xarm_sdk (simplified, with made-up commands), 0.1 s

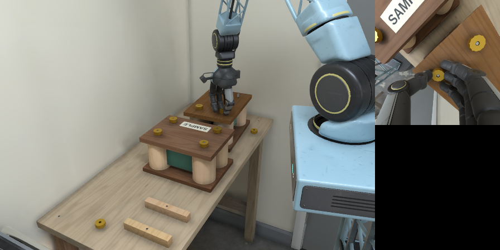R 413 -452 177, -1 1 -100, 52 -85 -1, 25, tips 0 -24 176, 30 16 176, 0 25 178, -30 17 177. Base. Camera 245 782 754, 22 -86 -47, -97 -24 -3
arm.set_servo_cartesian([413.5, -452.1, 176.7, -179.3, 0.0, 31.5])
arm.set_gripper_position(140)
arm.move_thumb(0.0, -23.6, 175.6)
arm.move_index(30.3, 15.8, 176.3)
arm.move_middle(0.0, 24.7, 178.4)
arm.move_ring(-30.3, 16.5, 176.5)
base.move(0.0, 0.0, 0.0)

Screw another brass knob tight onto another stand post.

arm.set_servo_cartesian([412.0, -453.4, 177.5, -179.3, 0.3, 2.5])
arm.set_gripper_position(56)
arm.move_thumb(0.0, -13.9, 172.5)
arm.move_index(30.3, 15.3, 176.2)
arm.move_middle(0.0, 14.8, 175.4)
arm.move_ring(-30.3, 16.3, 176.5)
base.move(0.1, 0.0, 0.0)
